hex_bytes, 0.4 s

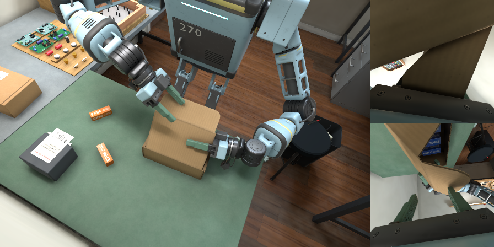R 34 535 425, 72 61 -32, 34 8 94, 71. L 100 644 390, -96 11 27, -28 -54 -79, 64. Base. Camera 777, 10 82 57, 99 -12 0

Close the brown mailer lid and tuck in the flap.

9658009167FB80380561D7FA803801800800800780800800800
